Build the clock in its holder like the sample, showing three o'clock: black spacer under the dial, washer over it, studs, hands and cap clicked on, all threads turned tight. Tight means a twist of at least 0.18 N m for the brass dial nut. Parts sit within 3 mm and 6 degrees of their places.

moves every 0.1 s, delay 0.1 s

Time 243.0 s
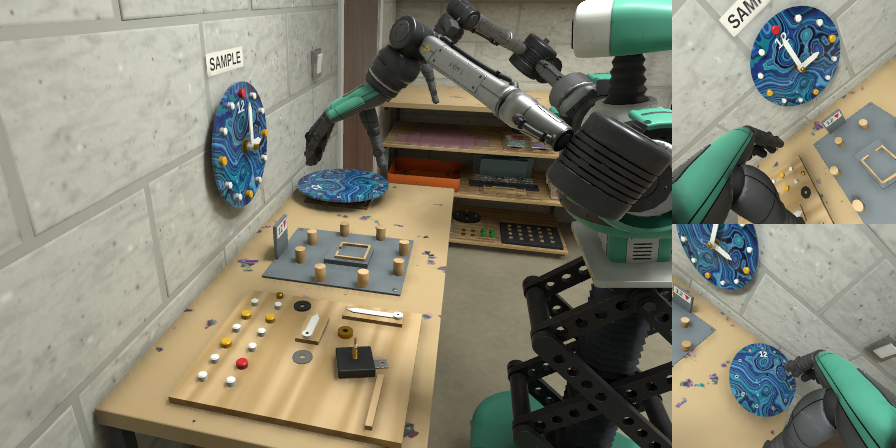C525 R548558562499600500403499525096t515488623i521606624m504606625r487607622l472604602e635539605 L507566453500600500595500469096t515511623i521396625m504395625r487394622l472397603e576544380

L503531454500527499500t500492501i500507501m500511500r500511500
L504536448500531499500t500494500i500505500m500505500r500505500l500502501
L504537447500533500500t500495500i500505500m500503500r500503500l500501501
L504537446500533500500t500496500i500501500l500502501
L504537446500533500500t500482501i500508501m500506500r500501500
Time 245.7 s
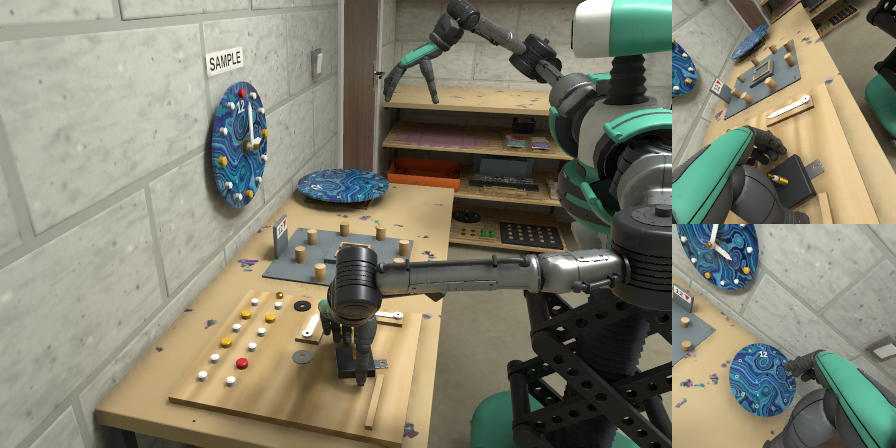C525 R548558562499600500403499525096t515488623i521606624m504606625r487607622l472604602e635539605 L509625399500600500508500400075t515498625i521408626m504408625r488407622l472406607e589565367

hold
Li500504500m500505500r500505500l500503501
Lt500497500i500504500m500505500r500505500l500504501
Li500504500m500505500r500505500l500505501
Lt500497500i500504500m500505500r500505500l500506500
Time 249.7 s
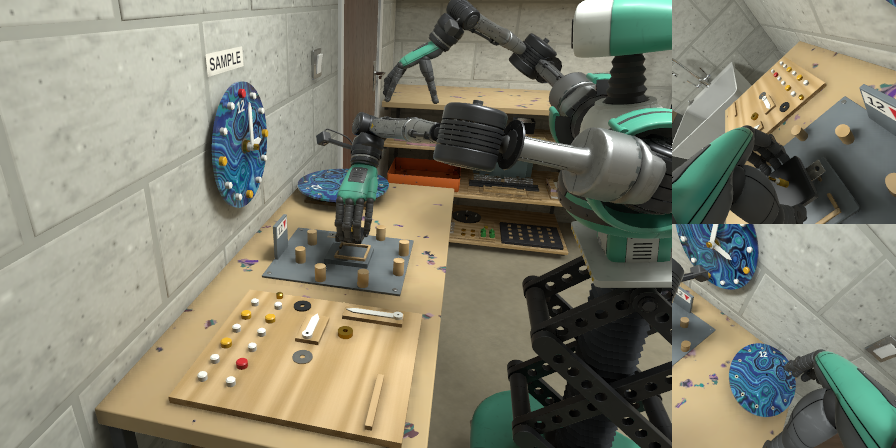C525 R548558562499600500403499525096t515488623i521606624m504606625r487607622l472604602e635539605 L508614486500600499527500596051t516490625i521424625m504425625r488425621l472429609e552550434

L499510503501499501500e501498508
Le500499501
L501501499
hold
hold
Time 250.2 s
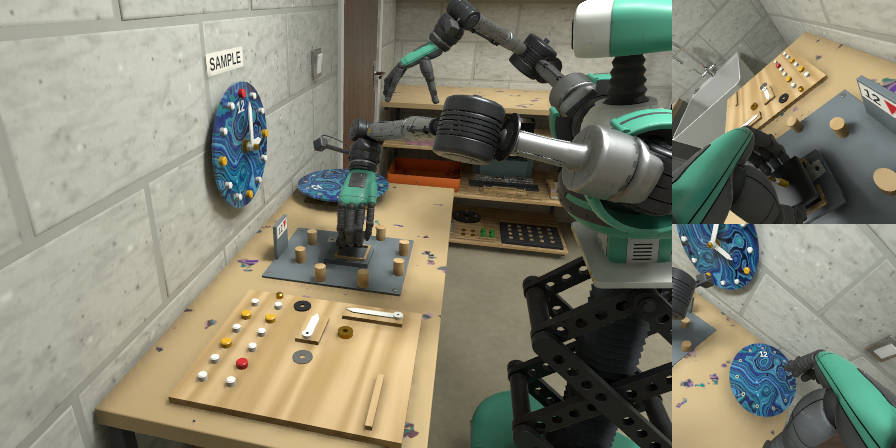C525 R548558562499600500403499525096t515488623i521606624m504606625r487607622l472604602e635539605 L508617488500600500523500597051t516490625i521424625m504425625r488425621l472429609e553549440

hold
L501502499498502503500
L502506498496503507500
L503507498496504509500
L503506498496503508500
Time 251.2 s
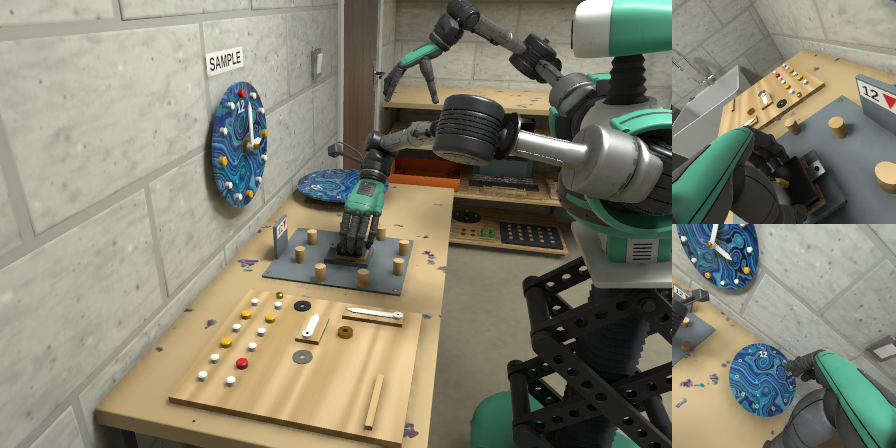C525 R547558562499600500403499525096t515488623i521606624m504606625r487607622l472604602e635539605 L509621487487599494528509595051t516490625i521424625m504425625r488425621l472429609e553549440

L504500503
L503500502501500497500
L501501501503500495500
L500502500504500493500
L499502500504500493500
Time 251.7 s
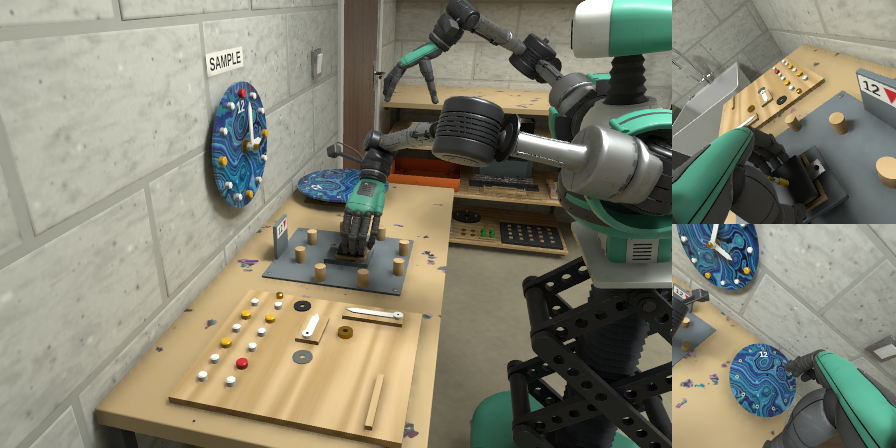C525 R547558562499600500403499525096t515488623i521606624m504606625r487607622l472604602e635539605 L510622487491600496528506596051t516489625i521424625m504424625r488424621l472429609e553550440

L499503500504500494500
L499503499503500496500
L499501500
hold
hold
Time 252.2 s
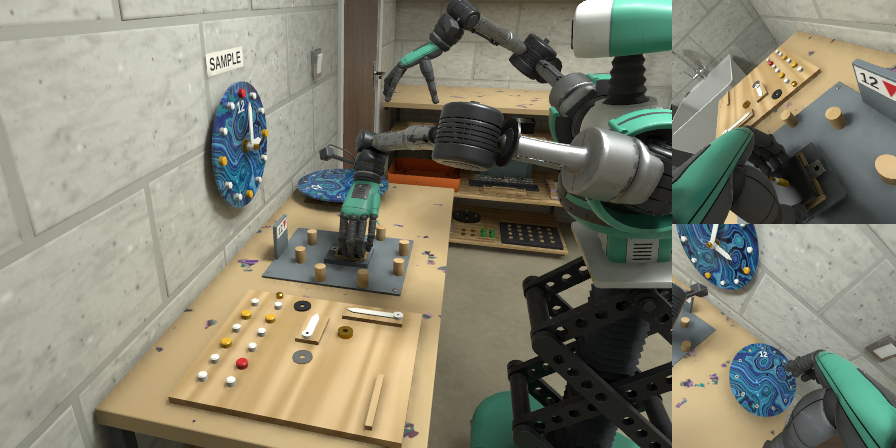C525 R548558562499600500403499525096t515488623i521606624m504606625r487607622l472604602e635539605 L509623487498600501529500596051t516489625i521424625m504424625r488424621l472429609e552551438

Lt499483498i500510499m500507499r500502500
Lt500494500i500503500m500502500r500501500
Lt500501500i500499500m500499500r500499500l500499500
Lt500501500i500499500m500499500r500499500l500498500
Lt500502500i500498500m500498500r500498500l500497500
Lt500502500i500498500m500498500r500498500l500497500
Lt500505500i500493500m500493500r500493500l500493500
Lt500505500i500491500m500488500r500490500l500485500
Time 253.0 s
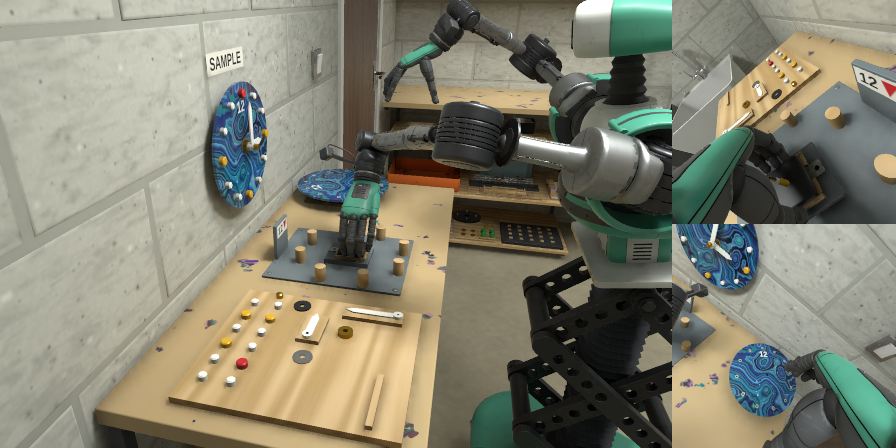C525 R548558562499600500403499525096t515488623i521606624m504606625r487607622l472604602e635539605 L509623487498600501529500596057t516493625i521420626m504421625r488421621l472425609e552551438

Lt499502500r500491500l501488500
Lm500496500
Ll501498500
Lt500499500m500501500
L500498500l500499500
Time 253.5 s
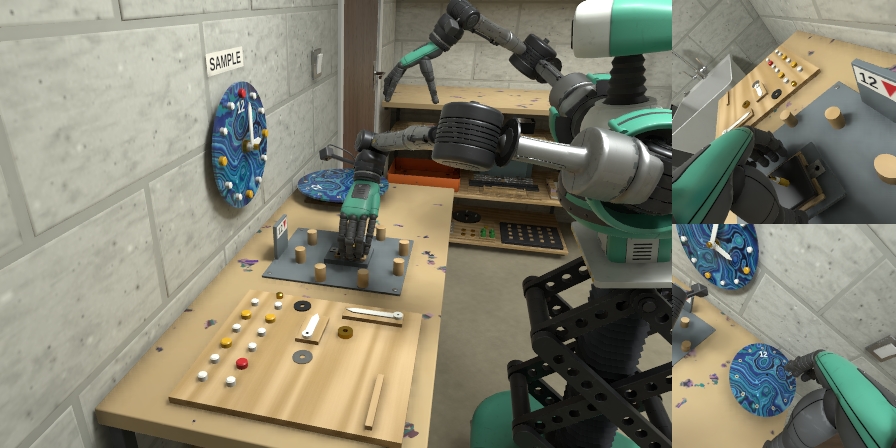C525 R548558562499600500403499525096t515488623i521606624m504606625r487607622l472604602e635539605 L509623487498600501529500596070t515496625i521412626m504411626r488411622l473410609e552551438

L500492500
L500485500
L500478499l500499500e503487497
L501473499e503485499
L501476500
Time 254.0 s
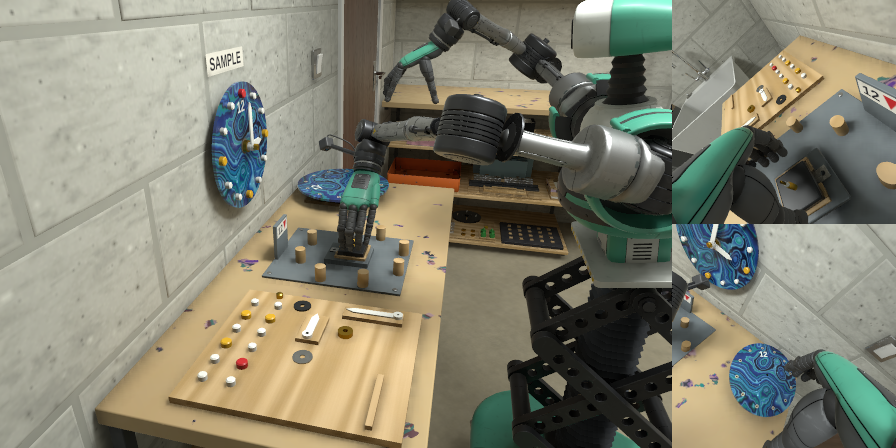C525 R547558562499600500403499525096t515488623i521606624m504606625r487607622l472604602e635539605 L509616487498600501529500596069t515495625i521412626m504411626r488411622l473410609e553548437

L501484501
L500492500
hold
hold
L500499500
hold
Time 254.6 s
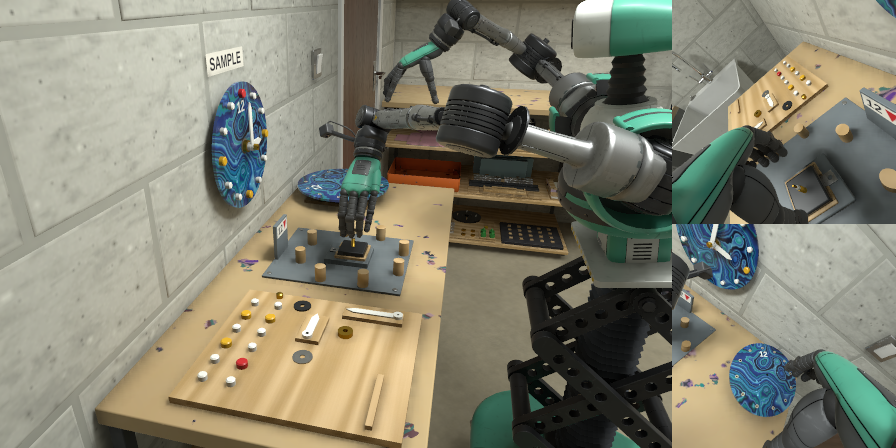C525 R547558562499600500403499525096t515488623i521606624m504606625r487607622l472604602e635539605 L510610487498600501529500596069t515495625i521412626m504411626r488411622l473410609e554545436

Lt500501500i499497500m500506499r500501500
Lt500507500i498492500m500522490r500516496l501506502
Lt500513499i496487499m501537472r501537481l504532498
Lt500514498i495487498m502535460r502544458l507550477
Lt500510498m502520463r501527455l504538455
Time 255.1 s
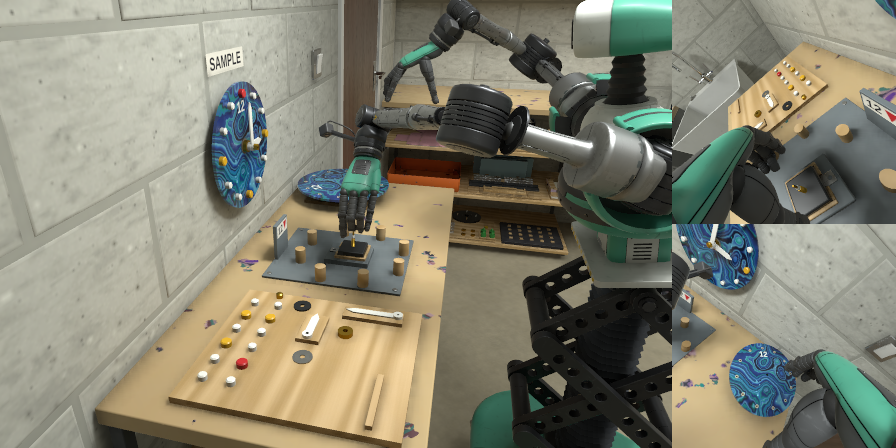C525 R547558562499600500403499525096t515488623i521606624m504606625r487607622l472604602e635539605 L509610487498600501529500596068t515502625i519403626m504437612r488432615l475424612e554545436

Lr501508470l501515457
Lr501501487l500500478
Lm500500497l500498492
Lr500501497
Ll500499497
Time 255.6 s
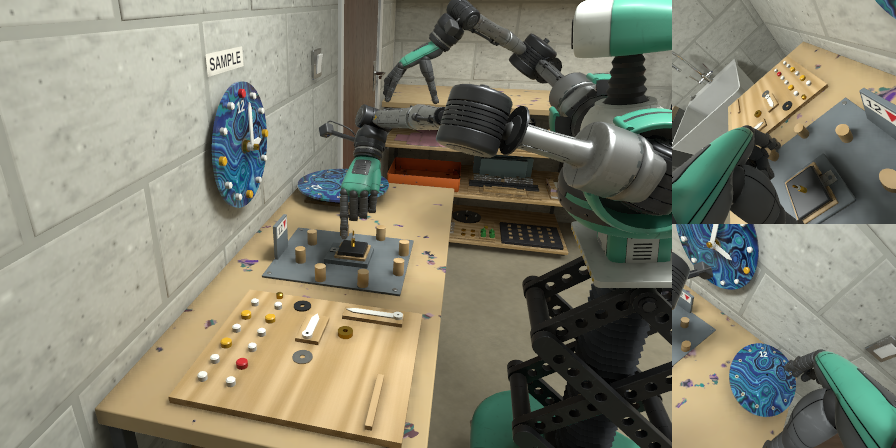C525 R548558562499600500403499525096t515488623i521606624m504606625r487607622l472604602e635539605 L509610487498600501529500596072t515512623i515395624m506457575r490459568l479462562e554545436

Lr500500499
hold
Lt500496501i500501500
L496501492500503500500t500488502i500506502
L491501482500507500500t500485501i500511502
L483502467500512500500t500486496i500515498
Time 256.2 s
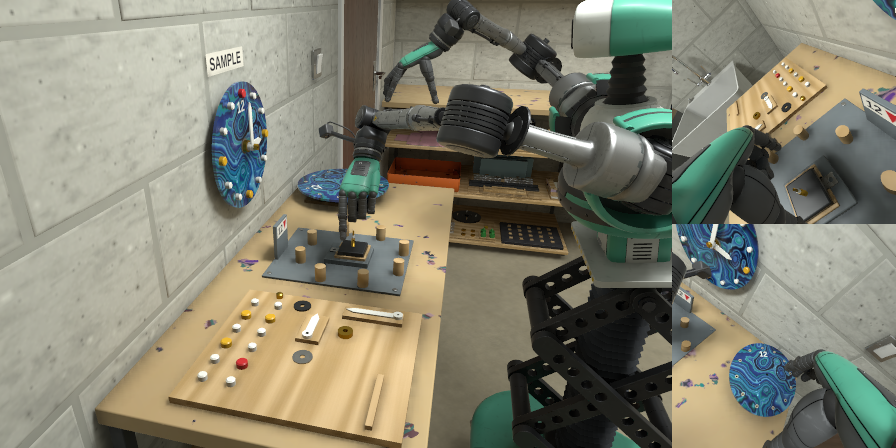C525 R548558562499600500403499525096t515488623i521606624m504606625r487607622l472604602e635539605 L508610485499600501532500595062t515504624i515399625m506456574r490460566l478461559e554545435

L477503453500518499500t500489490i500511496e505495455
L473503445500521499500t501488484i500508490e509494446
L472503442500522500500t501491486i501510484e512498445
L472504442499522500500t500495492i501511487e515501448
L472505442499522500500t500497497i500503493
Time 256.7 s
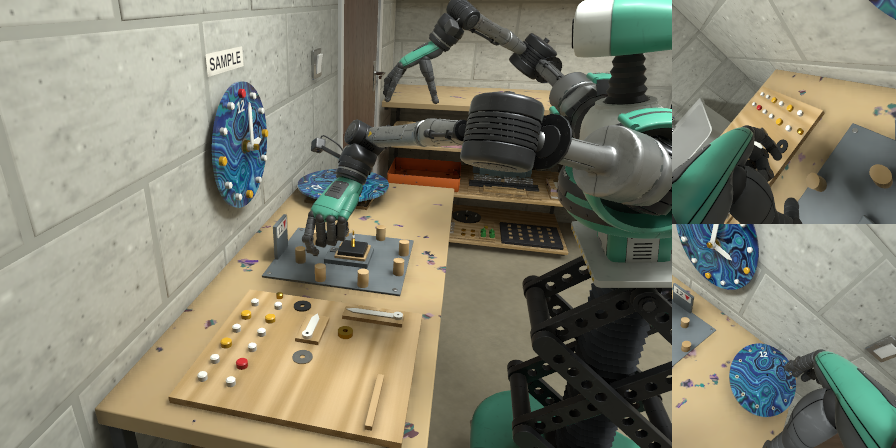C525 R547558562499600500403499525096t515488623i521606624m504606625r487607622l472604602e635539605 L495612459500600501562499578030t516484608i516421611m506456574r490460566l478461559e557543412

L475512449499519500500t500497500i500503499
L480521459500514500500t500495499i500501499m500500499r500500499e510519469
L487526474500509500500t500499500i500501500m500500499r500500499e506521481
L495525489t500499499i500503499
L499516499t500502500i500501500m500500501r500500501
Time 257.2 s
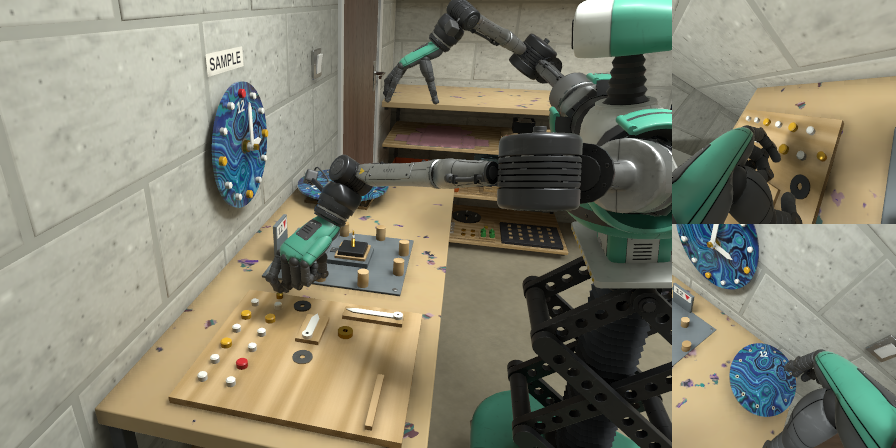C525 R547558562499600500403499525096t515488623i521606624m504606625r487607622l472604602e635539605 L485621438501600500581499559025t516480606i516425607m506456574r490460565l478461559e563550393

hold
Lt500501500
L501500500
hold
L501506499t501500500
L501514498
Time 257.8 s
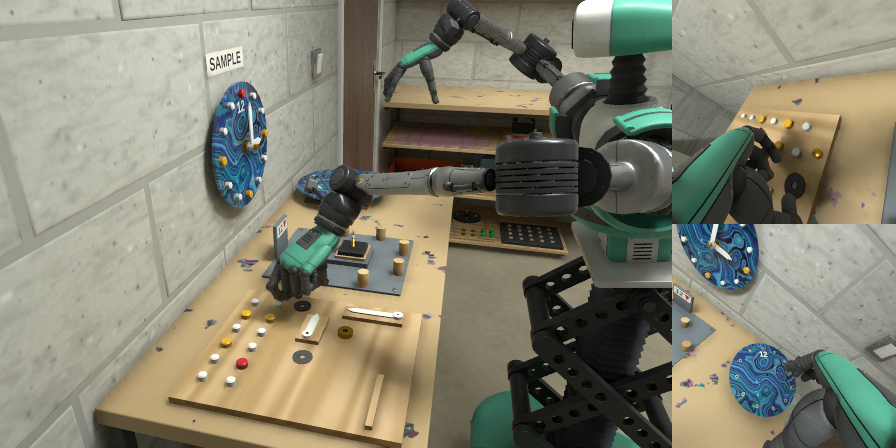C525 R547558562499600500403499525096t515488623i521606624m504606625r487607622l472604602e635539605 L485624438500600500581499559025t516481606i516426607m506456575r490460566l478461559e563552393

L502517499
L501514500500500501500t499500500
L501508500
hold
L500501500
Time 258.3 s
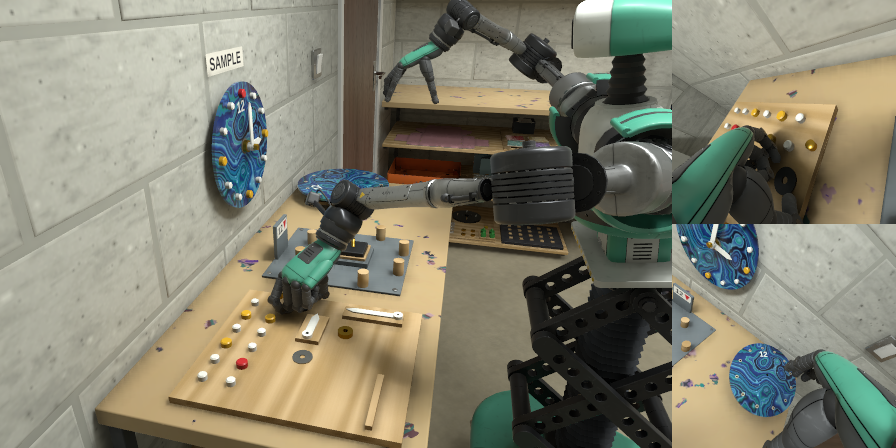C525 R547558562499600500403499525096t515488623i521606624m504606625r487607622l472604602e635539605 L486631437500600500581500559025t516481606i516426607m506456575r490460566l478461559e562555393

hold
Li500500501
Lt501496500i501504501
hold
Li501505500
Lt500498500i499499500
Lt500498500
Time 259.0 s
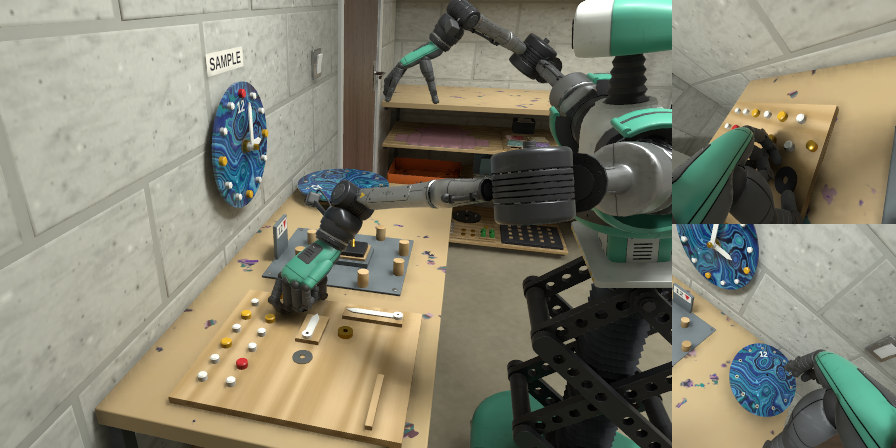C525 R548558562499600500403499525096t515488623i521606624m504606625r487607622l472604602e635539605 L485631437499600500581500559020t517478606i517428607m506456575r490460566l478461559e562555393

Lt500497500
hold
Lt501497501
hold
Lt501498500
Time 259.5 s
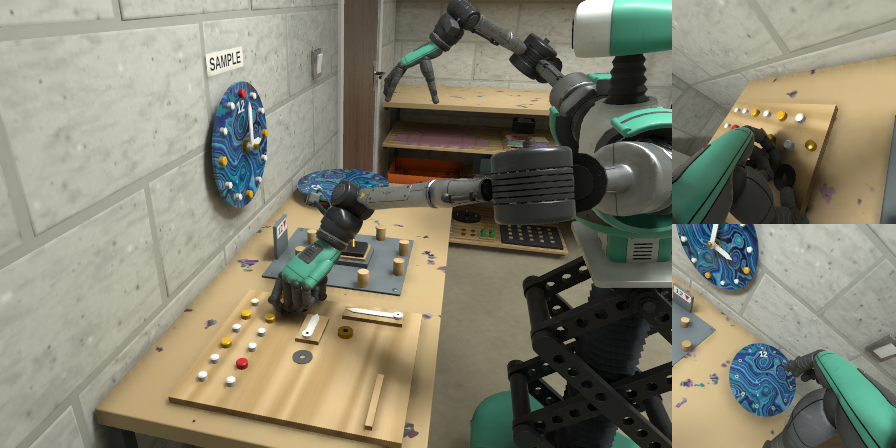C525 R548558562499600500403499525096t515488623i521606624m504606625r487607622l472604602e635539605 L486631438500600500581500559017t517474606i517427607m506456575r490460566l478461559e562555393

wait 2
Lt500499500
Lt499503500
Lt499501500i500502500m500500498r500500499
L500500500t500498499i501504499m500500497r500500497l501500497
L500496500m500500497
L501491500i500504499m500500497r500500497
L500478500t500498500m500500497r500500497l501500498
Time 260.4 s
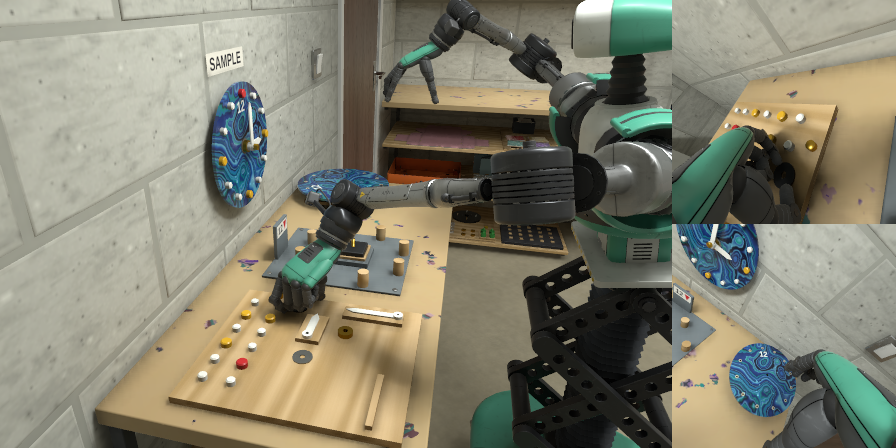C525 R547558562499600500403499525096t515488623i521606624m504606625r487607622l472604602e635539605 L485630437500600500581500559013t517472605i517430606m506456571r490460564l479461557e562555393

L500465501m500500497r500500497l501500498e504485498
L506460512i500503500m500500497r500500497l500500498
L515462529t500497499m500500497r500500497l500500498
L523475545m500500497l500500498
L527490556i501504499m500500497r500499498l500499498e488489528
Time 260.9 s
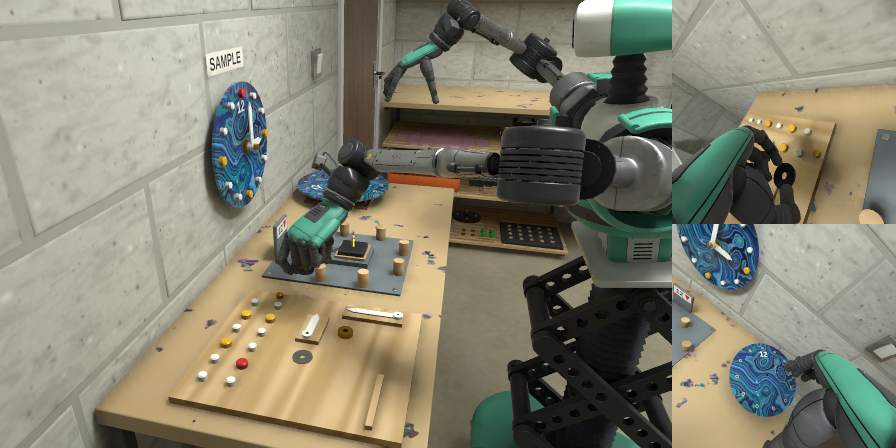C525 R548558562499600500403499525096t515488623i521606624m504606625r487607622l472604602e635539605 L490613445499600500581500559013t517471606i517431607m506456566r490460559l479460554e563548393

L529499560t501496499m500500497r500499498e485490537
L529500560m500499498l500499499e486493539
L529500558r499499499l500499499e487497540
L528501555e489498542
L522503543
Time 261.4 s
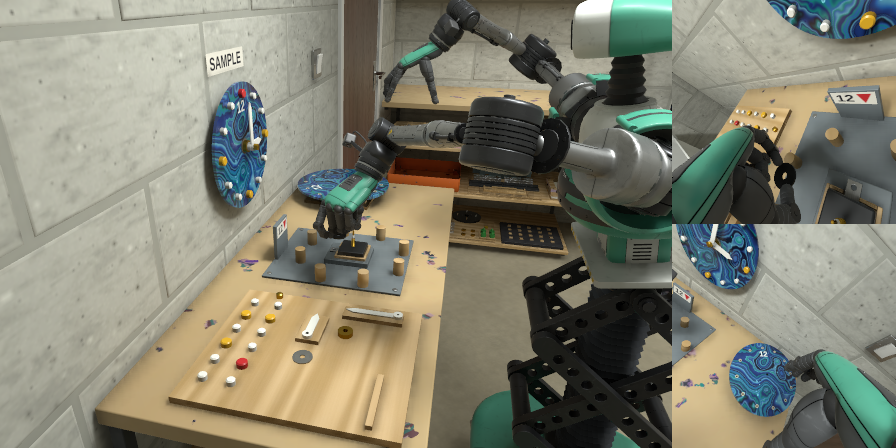C525 R547558562499600500403499525096t515488623i521606624m504606625r487607622l472604602e635539605 L505612476500600500581500559013t517471606i518431607m506455563r490459557l478459551e556544412

L514508526t500496498i500504499r500498499
L506508512
hold
hold
hold
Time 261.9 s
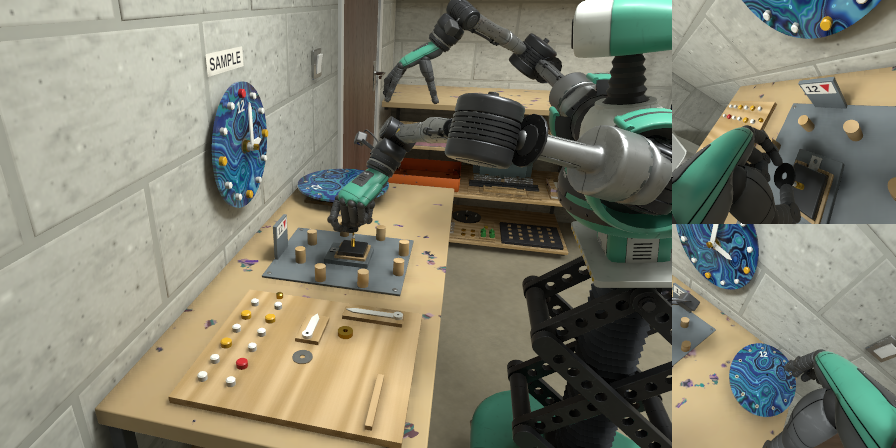C525 R547558562499600500403499525096t515488623i521606624m504606625r487607622l472604602e635539605 L510615487500600500581500559013t517471606i517431607m506455563r490457556l478459551e554545422

hold
L502500501
L503500503
L503500503
L502501502
L502507501
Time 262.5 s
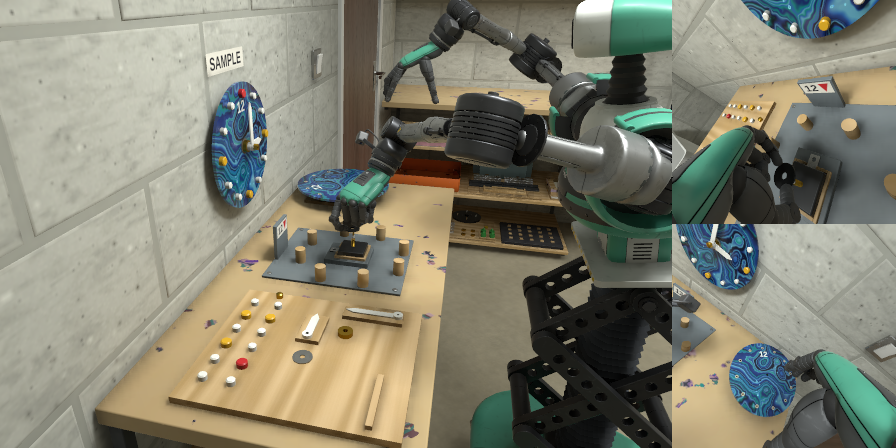C525 R547558562499600500403499525096t515488623i521606624m504606625r487607622l472604602e635539605 L511615487500600500581500559013t517471606i517431607m506455563r490457556l478459551e554545423

L501512500
L501513500
L500512500
L500512500
L500513500
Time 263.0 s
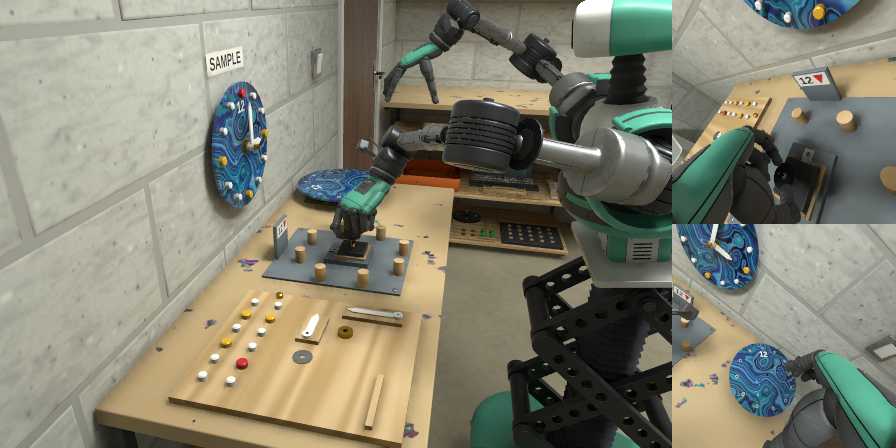C525 R547558562499600500403499525096t515488623i521606624m504606625r487607622l472604602e635539605 L511620488500600500581500559013t517471606i517431607m506455563r490457556l478459551e553548423

L501511500e499503503
L500509500e500500502
hold
hold
hold
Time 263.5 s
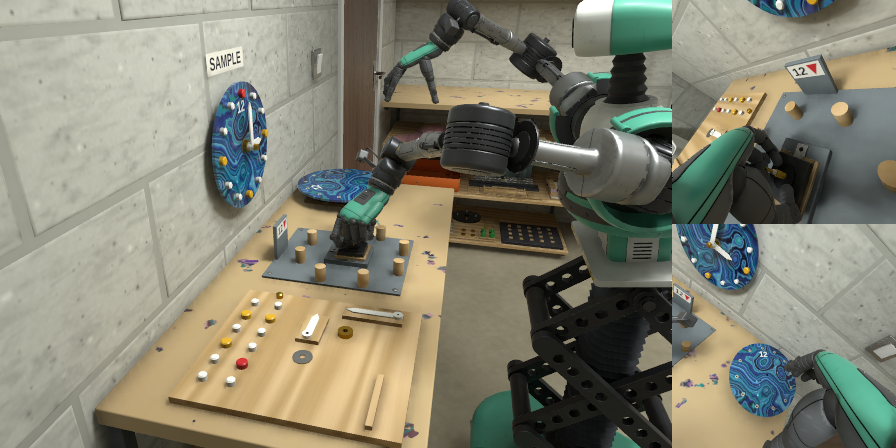C525 R547558562499600500403499525096t515488623i521606624m504606625r487607622l472604602e635539605 L511625488500600500581500559013t517471606i517431607m506455563r490457556l478459551e553549425

hold
R496504506t500502501i500498501m500497500r500497500l500498501 Lt500497499
R492510512t500508501i500492501m500492500r500492500l500494503 Lt500499500i500501500
R488517521500501500500t500507501i500492501m500499500r500495500l500496502 Lt500501500i500499500
R484522527t500502501i500499500m500498500r500493500l500495503 L500498500t500502500i500498500
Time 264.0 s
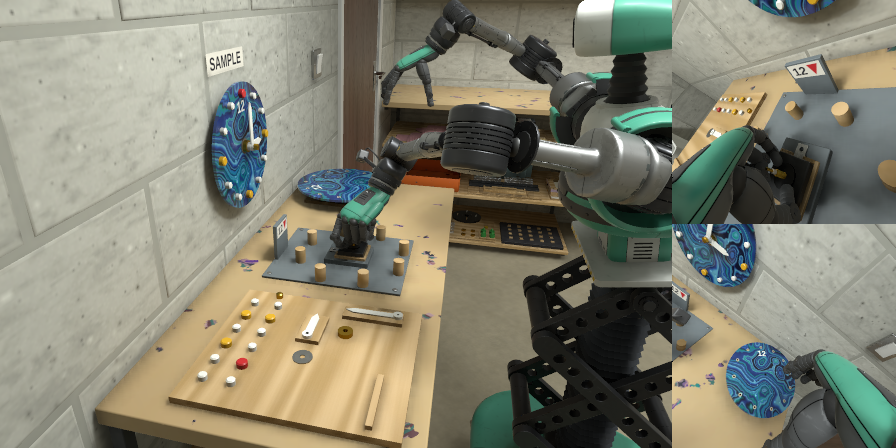C525 R545561565499600500403499525092t515494624i521599626m504601625r488601622l472600604e635540606 L511625488500600500581500559014t517472606i517431607m506455563r490457556l478459551e553549425

R480526532500501500500t500502500i500499500m500498500r500498500l500503498 L500489500t500503500i500497500
R478528535500501500500t500505500i500496500m500495500r500496500l501500500 L500477500t499508501i499494500m500501504r500501502l500501502
R478529536500502500500t500504500m500495500 L500469500t498513503i498490505m500500506r500501504l500502505
R478530536t500502500m500495500l500495503 L500467503500501500500t497516510i498486513m500500506r500503505l500501504
R478530536t500501500m500499500r500499500l500496502 L497473515500505500500t499514515i499487516m500500506r500501506
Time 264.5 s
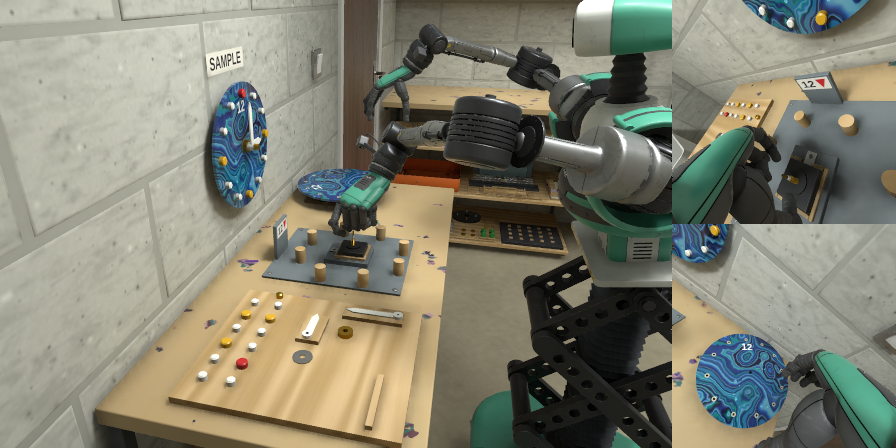C525 R534576583500600499404500527082t515499625i521595626m504597625r488596622l473599605e635547608 L511615488500600500581500559030t516483609i515421611m506456568r490458559l478460555e554546423

R478530536501501501500m500498500l500501499 L493481529500511500500t501515514i500490511m500501505r500501505l501500502e501491520
R477530536500502501500i500499500m500499500l500499500 L489491546500519500500t502508507i501493504r500499503
R477529536500502500500i500499500e486505497 L486498557500524500500t500504502m500500502r500500502l500500502
R477528536i500501500l500500501e485503497 L485502562500527500500t499502500l500500502
R478528535501501501500i500501500 L485502563500527500500
